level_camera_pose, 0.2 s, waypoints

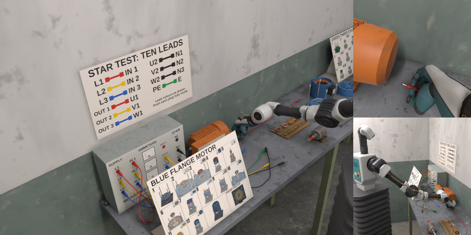R 227 999 1386, -27 96 -12, -39 0 92, 0, tips 18 36 106, 20 55 108, 7 44 63, -10 42 56, -22 41 51. Base. Camera 1004, -5 52 85, 100 9 0
R557750596473596488461500592000t500500500i500500500m500500500r500500500l500500500 B500500500

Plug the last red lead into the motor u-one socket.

R557743597472595488461500592000t500509495i500491495r500501499
